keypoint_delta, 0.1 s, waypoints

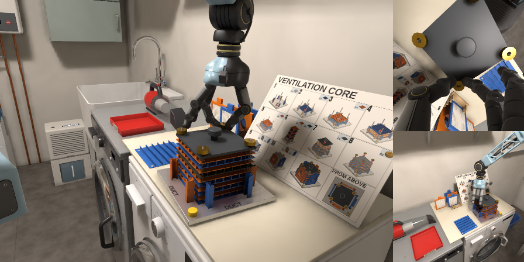R 82 229 669, 0 100 -1, -97 0 26, 11, tips 0 -17 173, 30 95 176, 0 18 176, -30 95 176. Base. Camera 402, 1 36 93, 100 -3 0

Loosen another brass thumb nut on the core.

R500500501505501502497501504t500498499i500500500m500503500r500500500 B500500500
